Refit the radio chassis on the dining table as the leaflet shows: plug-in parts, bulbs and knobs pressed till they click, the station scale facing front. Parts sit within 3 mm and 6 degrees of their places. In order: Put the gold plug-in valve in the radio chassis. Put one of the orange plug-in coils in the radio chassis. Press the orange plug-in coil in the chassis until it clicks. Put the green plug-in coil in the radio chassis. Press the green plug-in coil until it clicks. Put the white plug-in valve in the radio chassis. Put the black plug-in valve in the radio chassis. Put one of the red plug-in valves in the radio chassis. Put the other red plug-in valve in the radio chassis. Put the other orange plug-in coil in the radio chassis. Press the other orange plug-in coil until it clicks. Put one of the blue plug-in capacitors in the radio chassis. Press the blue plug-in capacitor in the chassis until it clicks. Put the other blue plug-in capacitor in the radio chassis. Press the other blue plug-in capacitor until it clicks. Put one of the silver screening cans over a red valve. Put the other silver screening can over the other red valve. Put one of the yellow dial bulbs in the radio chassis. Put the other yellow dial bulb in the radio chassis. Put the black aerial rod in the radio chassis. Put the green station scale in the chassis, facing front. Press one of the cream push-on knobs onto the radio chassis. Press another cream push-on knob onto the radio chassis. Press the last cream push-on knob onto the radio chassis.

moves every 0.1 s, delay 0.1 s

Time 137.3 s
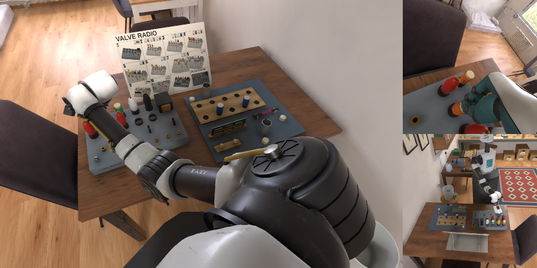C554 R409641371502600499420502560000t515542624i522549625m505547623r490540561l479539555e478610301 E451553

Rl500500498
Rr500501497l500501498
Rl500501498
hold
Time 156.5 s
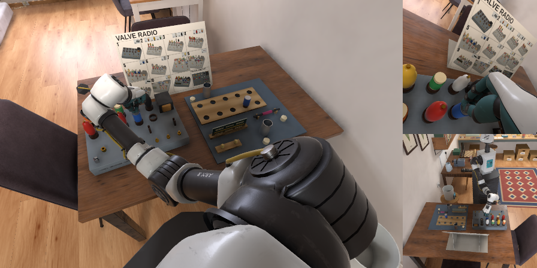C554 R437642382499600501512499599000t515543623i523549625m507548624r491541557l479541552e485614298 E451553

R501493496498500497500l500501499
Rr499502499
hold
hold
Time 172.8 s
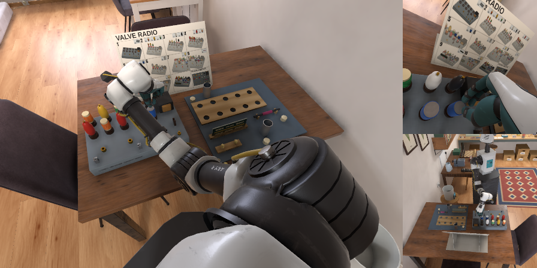C554 R454637389497600496511504599015t516532624i525561627m506562626r490542562l479539556e498617305 E451553

R540503532i498515498r500500502l500500502
R542505534i498506498
R544506534501500500500i499502499r500499501l500501501
R543506534r500499501l500500501
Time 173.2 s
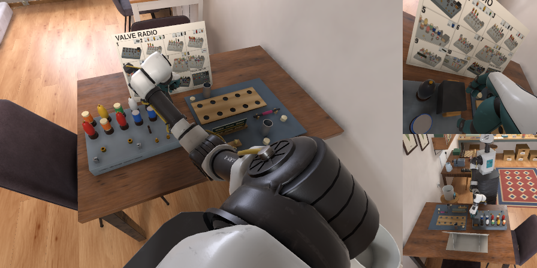C554 R470639402498600496511504599052t515513624i524581625m506581625r490542564l479539558e509615314 E451553

R543506534502500499500
R543505534r500499501
R544506534
R544506535501500499500
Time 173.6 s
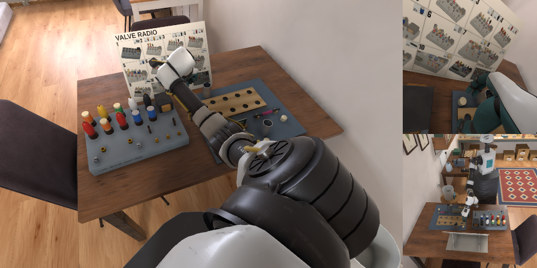C554 R484642414499600498511502599053t516512624i524581625m506581625r490541565l478539559e522611322 E451553

R542506534
R540506532502500499500
R534507526
R527508520
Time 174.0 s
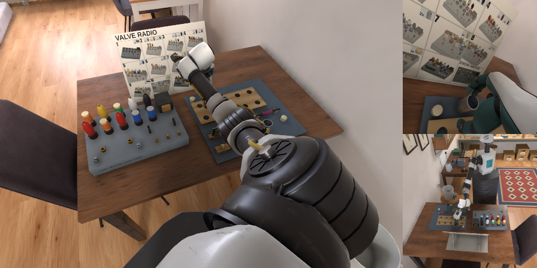C554 R503646430500600499511501599053t516512624i524581625m506581625r490540566l478539559e527604329 E451553

R515506511
hold
hold
hold
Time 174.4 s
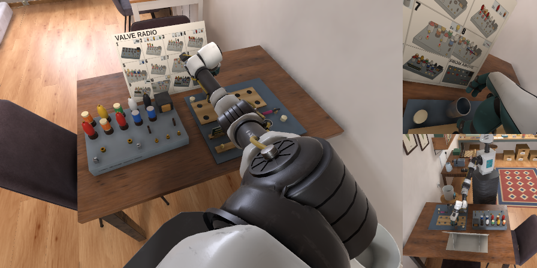C554 R509648435500600499511501599053t516512624i524581625m506581625r490540566l478539559e527600332 E451553

hold
R501508499
R501517500
R501521500
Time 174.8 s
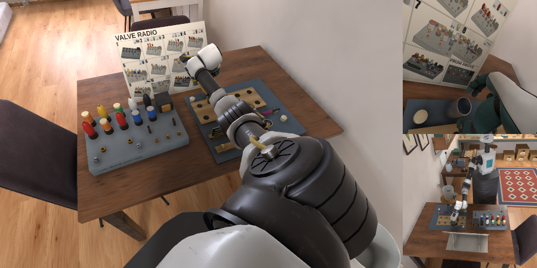C554 R509651435500600499511501599053t516512624i524581625m506581625r490540566l478539559e527600332 E451553

R501516500
R501509499
hold
hold
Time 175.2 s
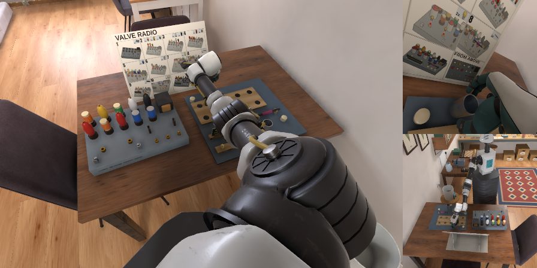C554 R509657435500600499511501599053t516512624i524581625m506581625r490540566l478539559e523599332 E451553

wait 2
Rt499506500i500495500m500495500
hold
Ri500495500m500495500
Rt500504500i500496500m500495500
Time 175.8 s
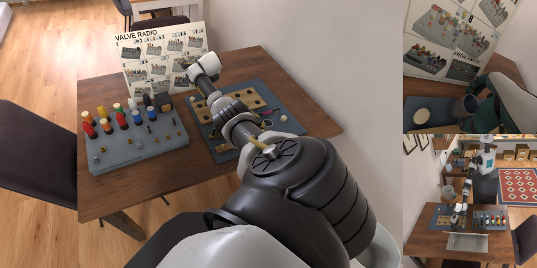C554 R509657436500600499511501599044t515517624i524577625m506577625r490540566l478539559e523599332 E451553

Ri500496500m500496500
Rt500503500i500496500m500496500
Rt500503500i500496500m500496500
Rt500503500i500496500m500495500
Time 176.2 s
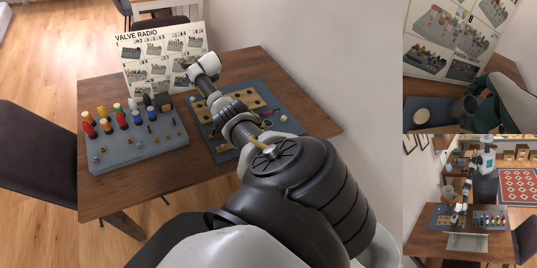C554 R509657436500600499511501599036t515520624i524571625m506572625r490540566l478539559e523599332 E451553

Rt500499500i500496500m500501500
Rt500502500i499500500m500499500
Rt501509499i499498500m500497499r500500498l501501499
Rt501511498i499497499m500495498r500500497l501501497
R499496497t501508499m500496499r500500497
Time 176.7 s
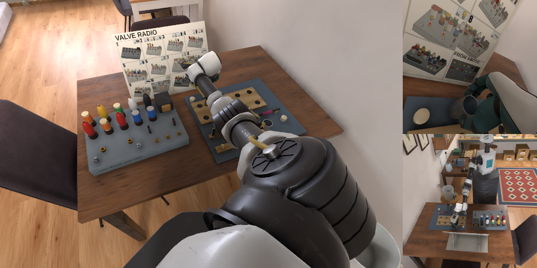C554 R509657436500600499511501599034t515521624i524570625m506571625r490540565l479539559e523599332 E451553

R497485496500499500500t500508499m500495499r500500497l501500497
R492473493500497500500r500500497
R481467486501492500500t500511498i500495499m500494498r500500497l500500498
R469469478500488500500r500500497l500500498
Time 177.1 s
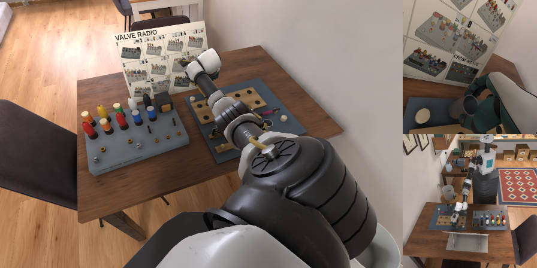C554 R508652435500600499510501600033t515522624i524570625m506570625r490540561l479539555e526600331 E451553

R461470474500485500500t501513497i499494499m500493498l500501498
R458471472499483501500t501514497i499493499r500501498l500501498
R457472471499483501500r500501498
R456472471499482500500l500501499
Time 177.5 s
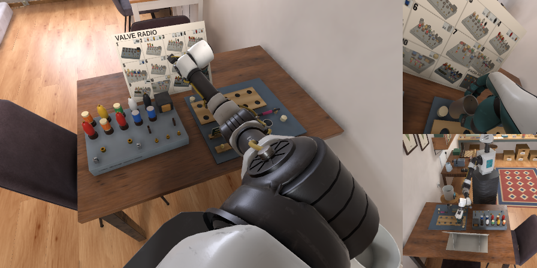C554 R496642427501600500494500600032t515522624i524570625m506570625r490540559l479540553e529605328 E451553

R456471472500483500500r500501499l500501499
R456471472500483501500
R457473471500483501500
R456475471499482500500r499501499
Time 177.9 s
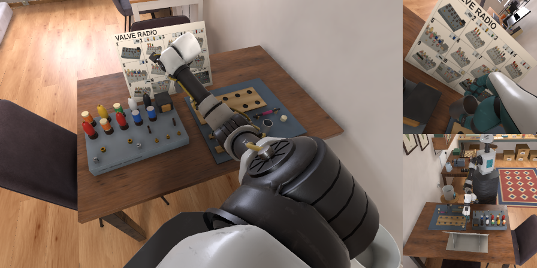C554 R479632416500600500470500595032t515522624i524570625m506570625r490541557l478541551e524607326 E451553

R455476470499482500500
R455477470500482500500
R455480470500482500500
R454483470500481501500
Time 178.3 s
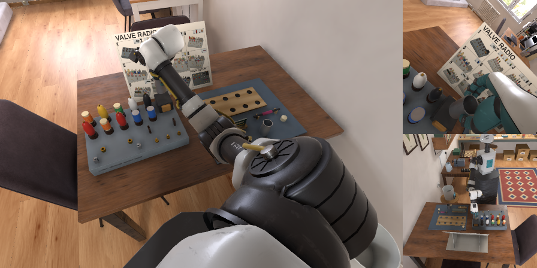C554 R461623405500600500448501585032t515522624i524570625m506570625r490542556l478541551e513608324 E451553

R453489469499481501500
R452494468500481500500
R452496468500481500500
R452498467500481500500
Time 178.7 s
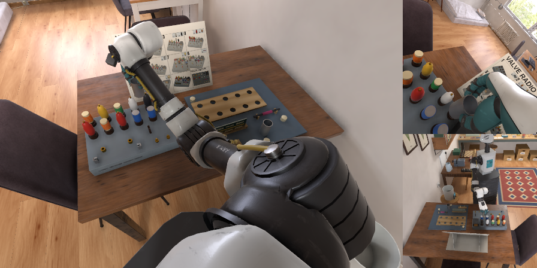C554 R440617392500600500425500567032t515522624i524570625m506570625r490542556l478541551e499607319 E451553

R452497467500481501500
R452497467500481501500
R453497468500481500500
R452497468500480500500
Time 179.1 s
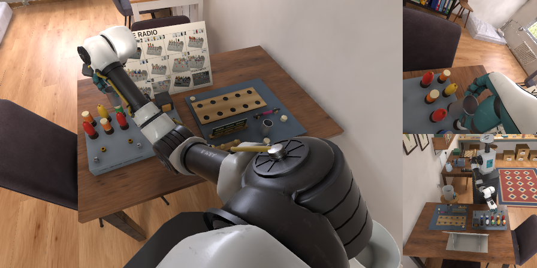C554 R421617379500600500411500545032t515522624i524570625m506570625r490542556l478541551e486604313 E451553

R454499469500481500500
R457501471500483501500
R467508477500487501500
R478516484500491501500
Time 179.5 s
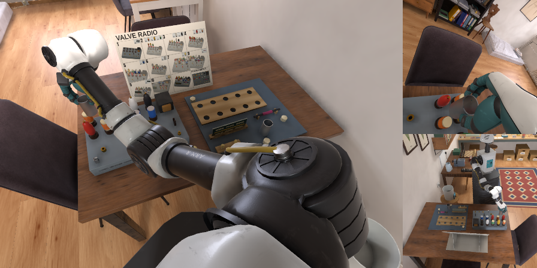C554 R403618367501600500402501520032t515522624i524570625m506570625r490542556l478541551e474597308 E451553

R489523491
R496525496500498500500
R500516498
R501505499
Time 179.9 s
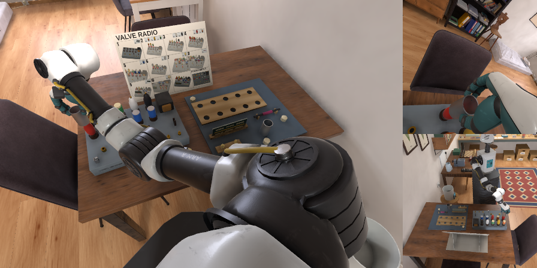C554 R397626363500600499401501511032t515522624i524570625m506570625r490542556l478541551e472597306 E451553

hold
hold
hold
R500501499
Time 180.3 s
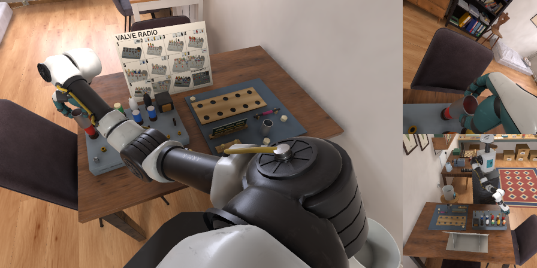C554 R397628363500600499401500511032t515522624i524570625m506570625r490542556l478541551e472598306 E451553

R501504499
R501512499
R501518499501500501500
R500523498
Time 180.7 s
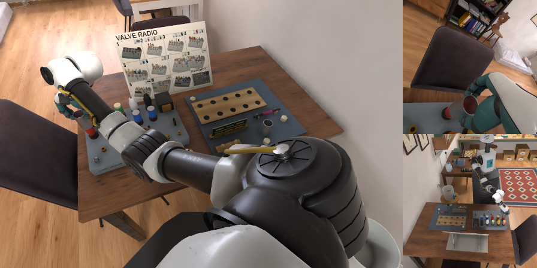C554 R397632363500600499401500511032t515522624i524570625m506570625r490542556l478541551e473598306 E451553

R500523498
R500521498
R500517499
R500512499
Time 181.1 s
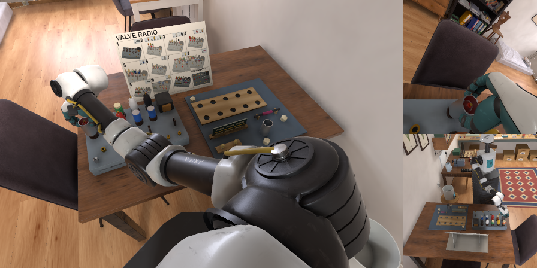C554 R397641363500600500401500511032t515522624i524570625m506570625r490542556l478541551e474601304 E451553

R500508499
R501506498
R501505499
R500504499
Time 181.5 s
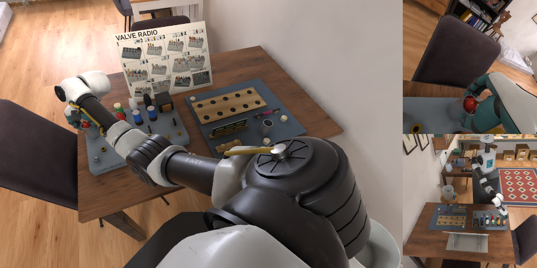C554 R397645363499600500401499511032t515522624i524570625m506570625r490542556l478541551e475601304 E451553

R500503499
R500501498
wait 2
Rt501507499i499497499m500496499
Rt501500500i500500501m500499500
Rt500498500i500502500m500502500
Rt500496500i500504500m500504500
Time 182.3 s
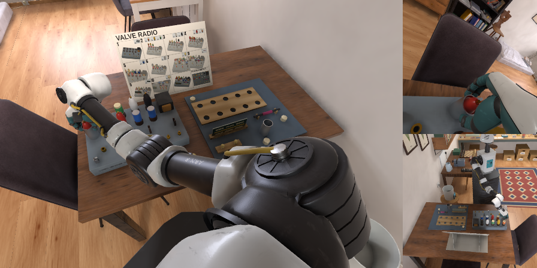C554 R397647363499600500401499511034t515521624i524570626m506571626r490542556l478541551e475602304 E451553

Rt500491500i500511499m500510500r500499502l500499501
R500498499m500509500r501497503l500499504
Rt500495500i500506500r500499506l500499503
Rt500499500i500501500m500501500r500500504l501499505
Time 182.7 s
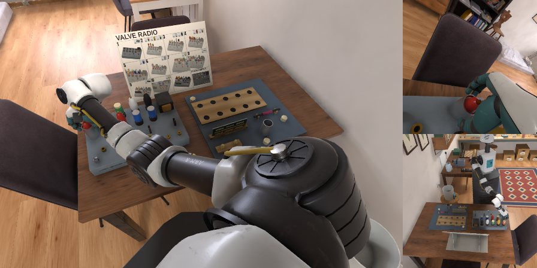C554 R397647363500600500401500511051t515514624i524580625m506580626r490541558l478541553e475602304 E451553

Rr500499503l500500503
Rr500500502l500500503
R501490499r500500502
R501474499500501500500r500500502
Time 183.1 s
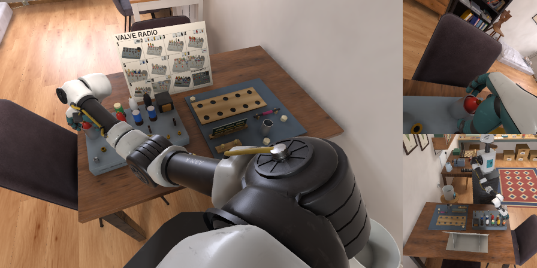C554 R397647363499600500401499511053t515512624i524581625m506581626r490540563l478540557e475602304 E451553

R506461501500503500500r500500502l501500501
R514457504500506500500
R525465508500510499500
R534478512500514499500r500500501l500499501
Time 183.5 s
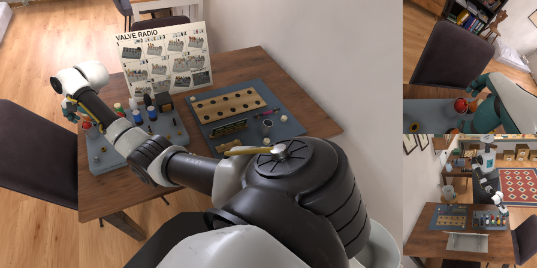C554 R400635364499600500401499515053t515512624i524581625m506581626r490540565l479540559e475602305 E451553

R541490514499517499500
R545497516499518500500
R546500517500519500500
R546501517500519500500
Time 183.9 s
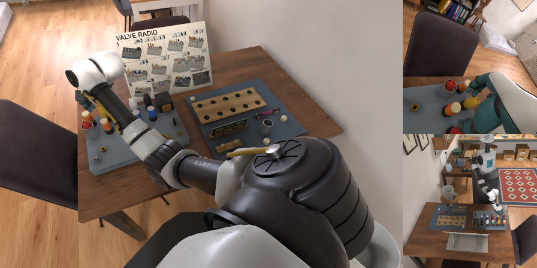C554 R415629370500600500407500536053t515512624i524581625m506581626r490540566l478539560e484609305 E451553

R546501516500519499500
R546503516500520499500
R545504516500519499500
R547505517500520500500
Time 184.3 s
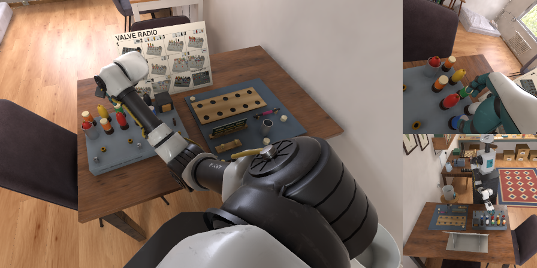C554 R433631377500600500420500560053t515512624i524581625m506581626r490540566l478539560e497615307 E451553

R547505517500519500500
R547506517500519500500
R546506517500519499500
R546506516500520499500
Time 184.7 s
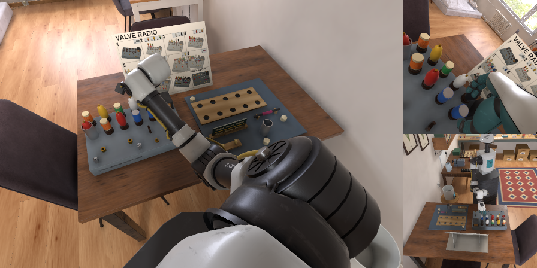C554 R449633384500600500436500577053t515512624i524581625m506581626r490540566l478539560e512619310 E451553

R546506516500520500500
R547506516500520500500
R547506517500519499500
R545505516501518499500
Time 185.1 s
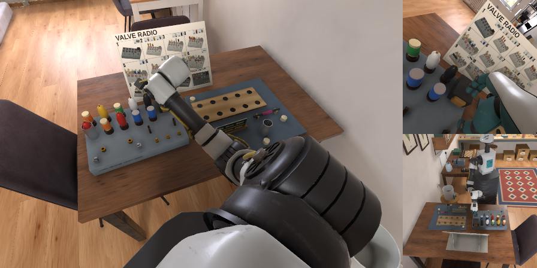C554 R470637392500600499463500593053t515512624i524581625m506581626r490540566l478539560e528618313 E451553

R541504514501517499500
R534503512500514500500
R523502508500510500500
R511500503
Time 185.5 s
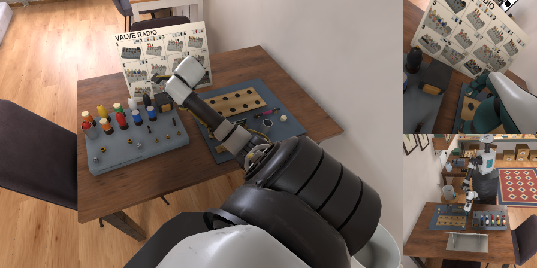C554 R485639397500600500483500599053t515512624i524581625m506581626r490540566l478539560e541615315 E451553

hold
hold
hold
hold
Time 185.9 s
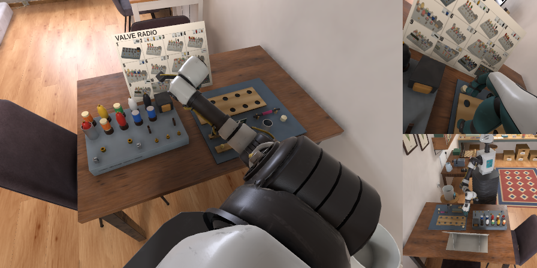C554 R490639399500600500490500599053t515512624i524581625m506581626r490540566l478539560e543614316 E451553

hold
R500499500
hold
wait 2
B499503497
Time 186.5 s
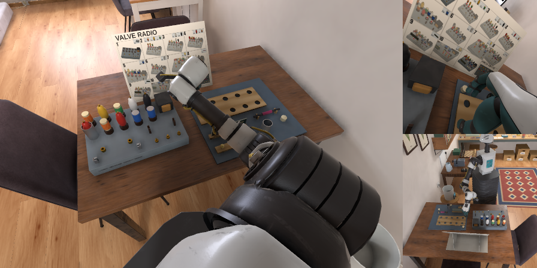C554 R490640399500600500490500599053t515512624i524581625m506581626r490540566l478539560e543614316 E451553

B496513490
B491526479
B487538469
B485546463
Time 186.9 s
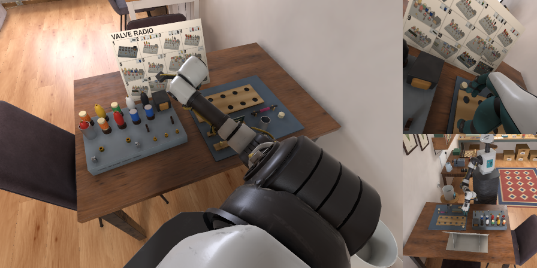C554 R489640398500600499490501599053t515512624i524581625m506581626r490540566l478539560e542614311 E451553

B484550460
B484549461
B486541466
R501502503 B489531474
